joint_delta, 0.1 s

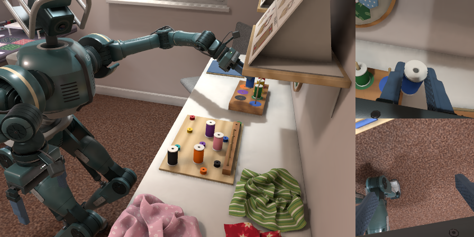R joints -1 92 18 116 -81 105 -153, 336 -423 60, 0 0 -100, 0 -100 0, 110. L joints 101 52 -87 91 -126 57 50, 671 293 167, 86 2 -50, 3 -100 0, 29. Torso joints 218. Base. Camera 793 -769 571, -31 81 -50, 93 37 3

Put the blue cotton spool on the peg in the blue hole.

R499502500500501499500500 L498499502475512486476496
